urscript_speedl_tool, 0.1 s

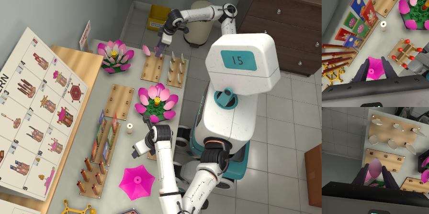R 128 1166 1003, -21 98 2, -11 0 -99, 50. L 47 1118 393, -24 97 6, 81 16 57, 46. Base. Camera 1265, 11 87 48, 99 -12 0

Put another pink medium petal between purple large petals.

speedl(in_tool([-0.040, 0.265, -0.074, -0.20, 0.05, -0.73]), a=5) # right
rq_move(174) # right
speedl(in_tool([0.000, 0.000, 0.000, 0.00, 0.00, 0.00]), a=5) # left
rq_move(163) # left
set_base([0.000, 0.000, 0.00])
